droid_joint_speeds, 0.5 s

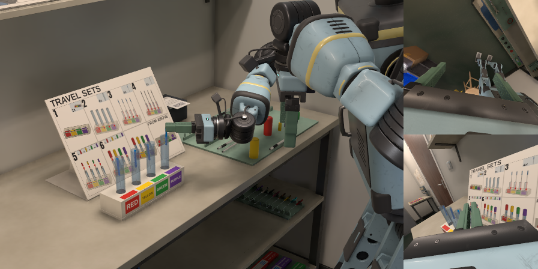R joints 72 36 -102 104 -41 -70 116, 564 -131 184, 99 13 3, 13 -99 -7, 5. L joints 117 76 -76 134 -66 108 -117, 280 324 381, 0 0 -100, 0 -100 0, 110. Torso joints 502. Base. Camera 385 1348 807, 5 -92 -40, -100 -6 1

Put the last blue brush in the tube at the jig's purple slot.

[-0.04, -0.02, 0.00, -0.05, -0.04, 0.01, 0.04, 1.00, 0.00, 0.00, 0.00, 0.00, 0.00, 0.00, 0.00, 0.00, 0.000, 0.000, 0.000, 0.000]
